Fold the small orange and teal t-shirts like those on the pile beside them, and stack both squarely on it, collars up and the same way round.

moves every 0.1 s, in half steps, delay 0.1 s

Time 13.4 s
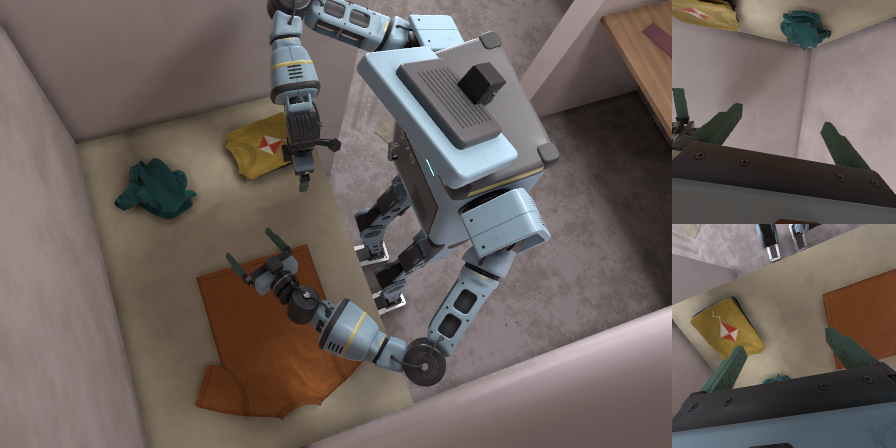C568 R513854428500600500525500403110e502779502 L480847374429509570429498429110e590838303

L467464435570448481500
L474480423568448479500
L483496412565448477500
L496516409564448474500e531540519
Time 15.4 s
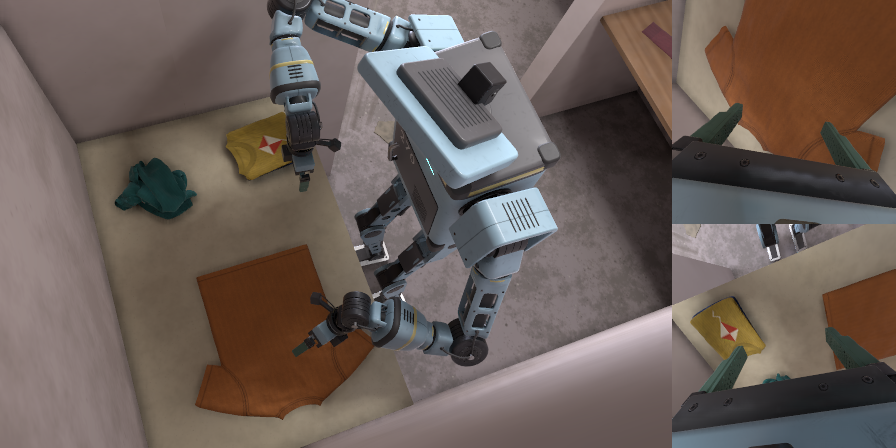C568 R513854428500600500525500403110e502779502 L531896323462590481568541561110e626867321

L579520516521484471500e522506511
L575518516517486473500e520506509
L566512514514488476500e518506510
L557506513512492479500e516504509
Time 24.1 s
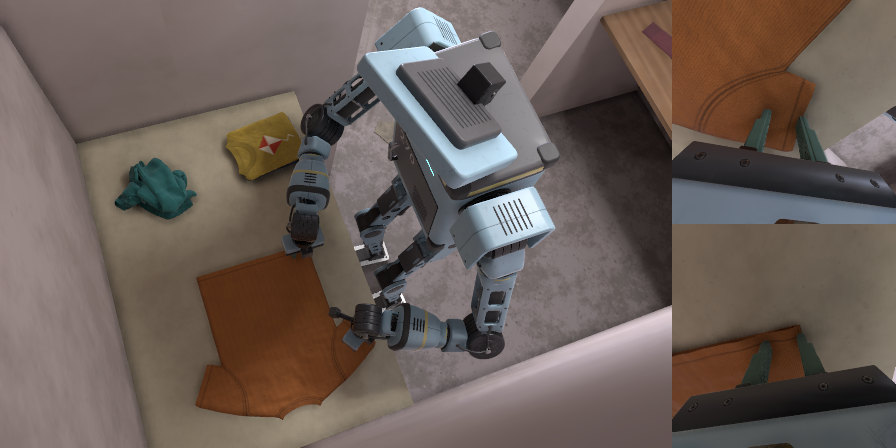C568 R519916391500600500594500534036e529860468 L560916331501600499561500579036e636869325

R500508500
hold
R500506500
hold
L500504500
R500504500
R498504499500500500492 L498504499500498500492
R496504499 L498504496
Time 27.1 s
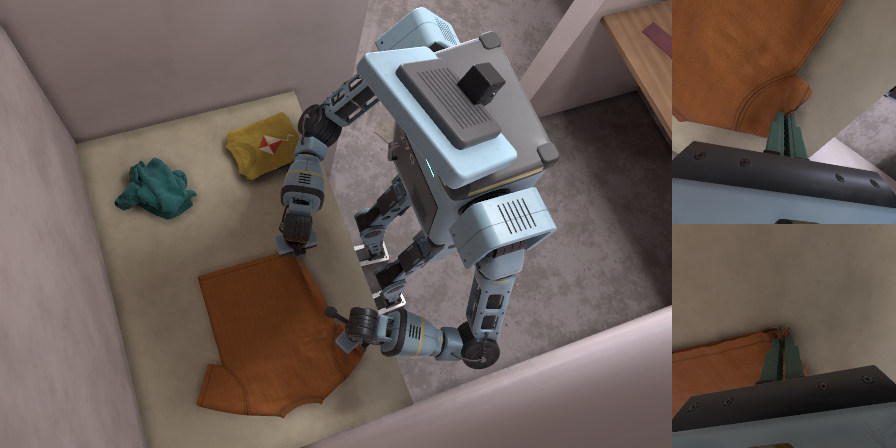C568 R514912389500600500594500534005e527858465 L554904326500600499574501567003e629863316

R492488497 L472462490500520500500e467464457
R492486497 L469464488500520500500e464464460
R491488496 L465466487500520500500e461464465
R503504500 L500502500500500500500
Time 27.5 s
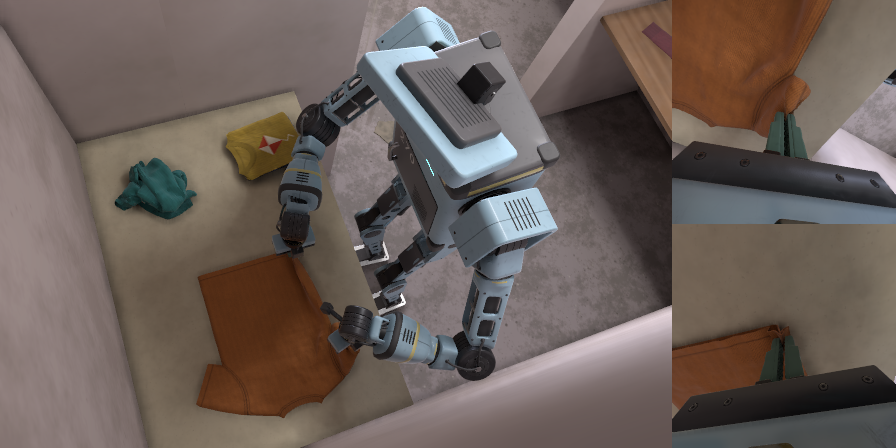C568 R512909389500600500594500534005e526856465 L550899325500600499580500560003e625858310

hold
hold
hold
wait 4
Le500516517
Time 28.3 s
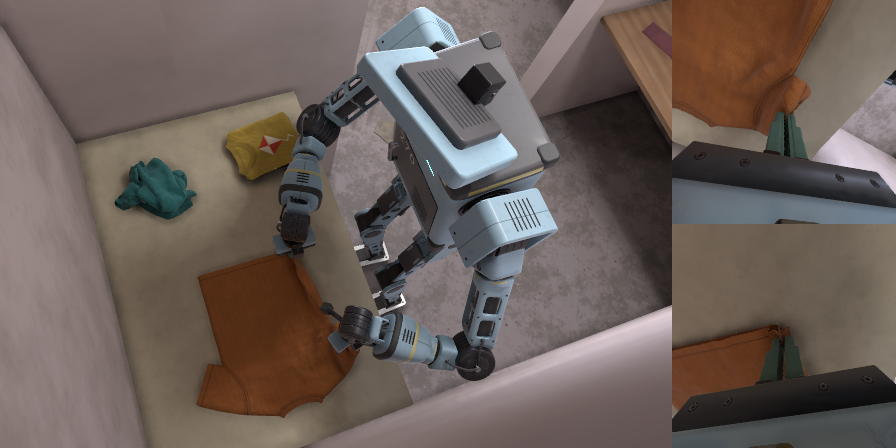C568 R513910389500600500594500534005e526857465 L550899325500600499580501560003e624859310

Le499530533
Le497534539
Le497526532
hold
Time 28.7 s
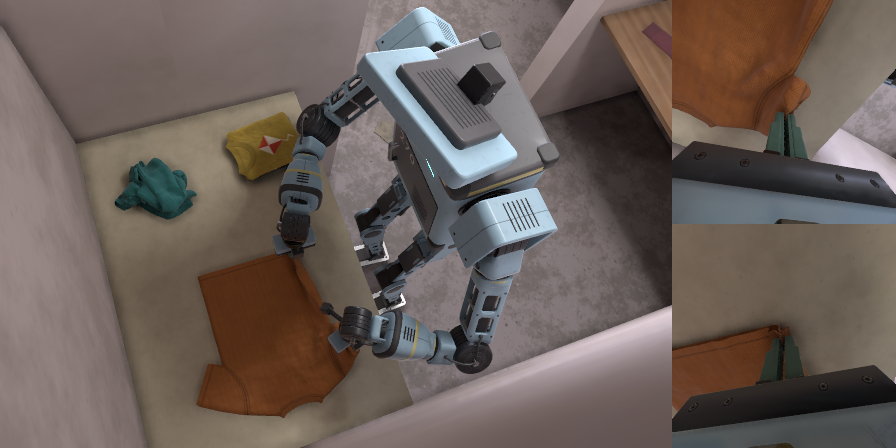C568 R513910389500600500594500534005e526857465 L550899325500600500580500560003e624865318

hold
hold
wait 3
R501500496 L502500497 B500498500
R502500490 L503500492 B500496500
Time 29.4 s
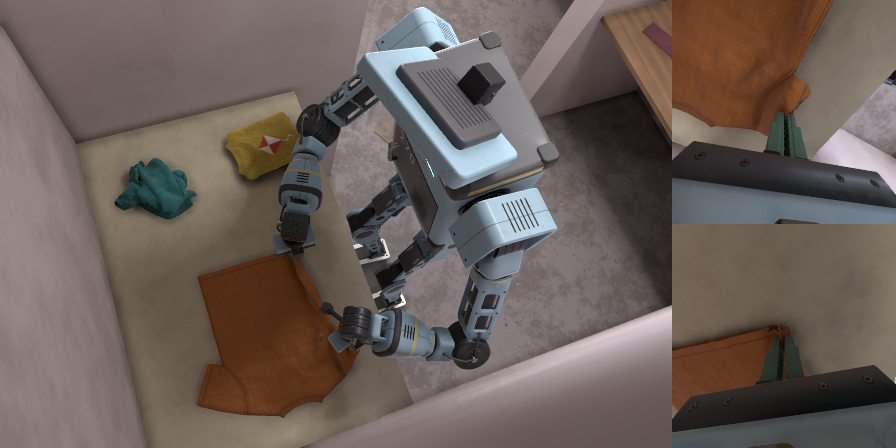C568 R513910389500600500594500534005e526857465 L550899325500600499580501560003e624865318

R505500486 L505500489 B500493500
R506500485 L506500485 B500491500
R507500480 L507500480 B500489500
R509500477 L507498476 B500487500
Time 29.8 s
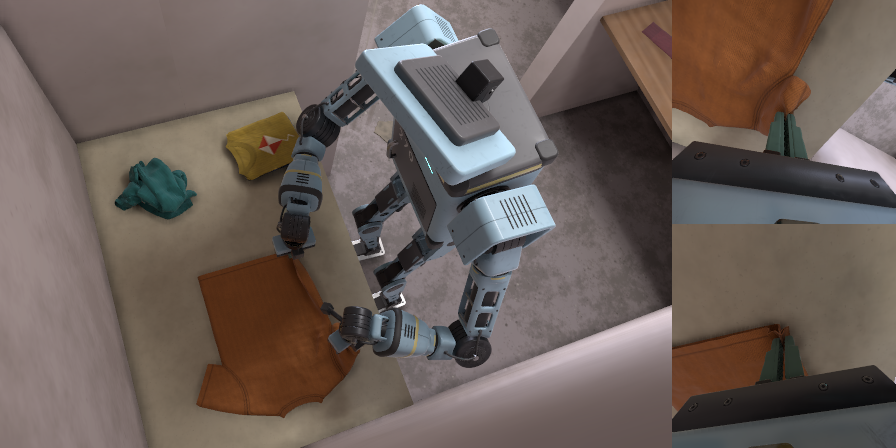C568 R513910389500600500594500534005e526856465 L550899325500600499580501560003e624864320

R511500474 L510500472 B500486500
R508500474 L511500474 B500485500
R510500472 L511500474 B500485500
R510500472 L510500472 B500486500
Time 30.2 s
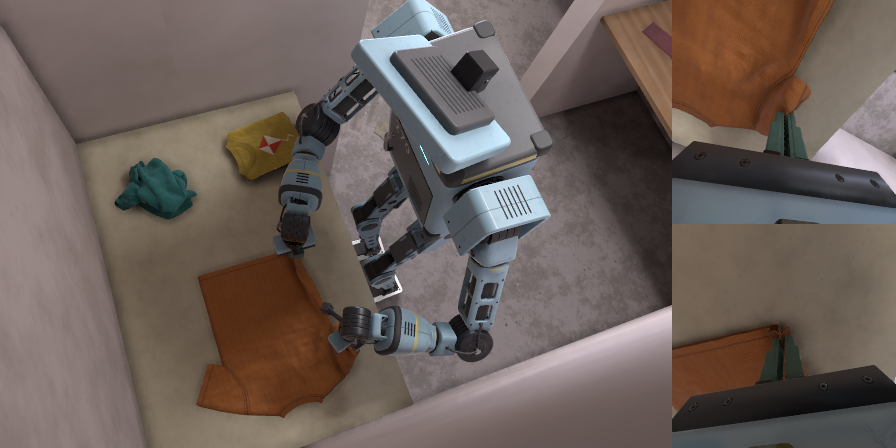C568 R513910389500600500594500534005e525855465 L550899325500600499580501560003e625862324

R510500475 L508500474 B500487500
R509500477 L509500477e510496497 B500488500
R507500480 L508500481e508498499 B500490500
R506500485 L506500485 B500492500
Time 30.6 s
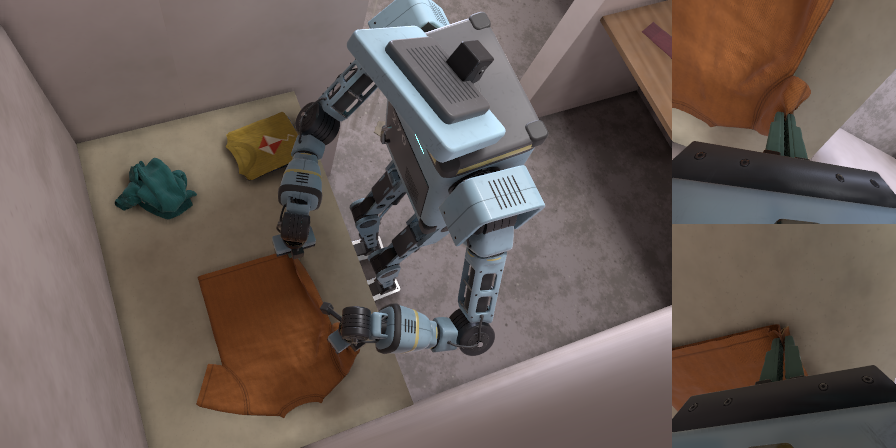C568 R513910389500600500594500534005e525853465 L550899325500600499580501560003e625860327

R505502489 L504500488 B500494500
R503500492 L502500494 B500496500
hold
L501500498
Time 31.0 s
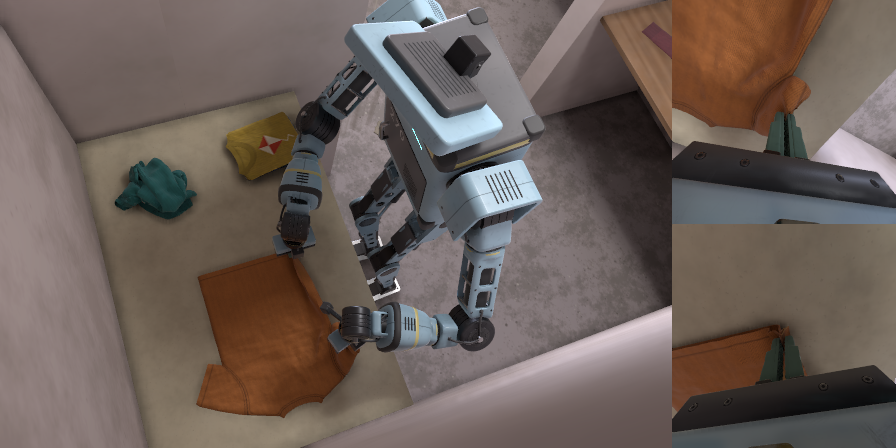C568 R513910389500600500594500534005e525853465 L550899325500600499580501560003e625860329

hold
hold
hold
hold
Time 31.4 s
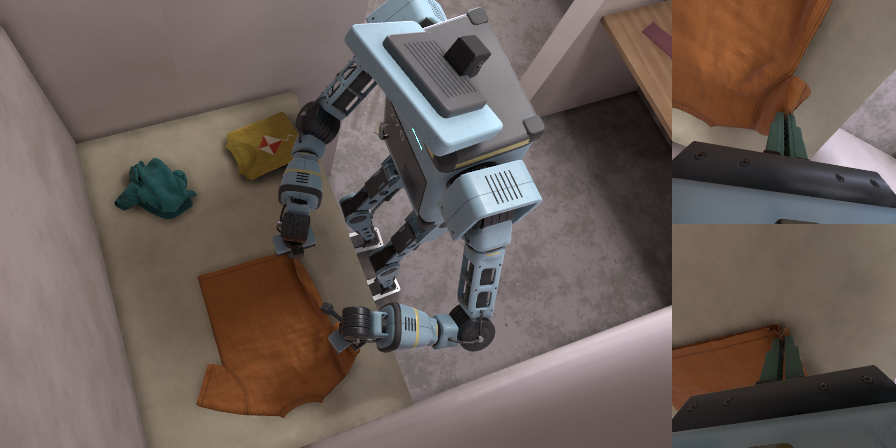C568 R513910389500600500594500534005e525853465 L550899325500600499580501560003e625860328

hold
hold
R495492497 L479480492500512500500e481478475
R489484495 L457462485500522500500e460454452
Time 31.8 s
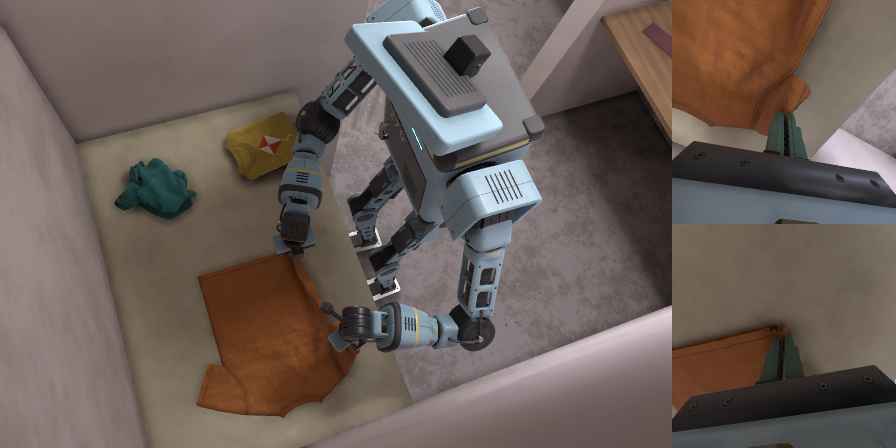C568 R513910389500600500594500534005e525853465 L548897324500600499582501557003e624858326

R486484495 L449462482503526500500e454446451
R486490495 L451474483503526500500e457454460
R488492496 L454484482502524501500e457472477
R486494495 L454490482500522500500
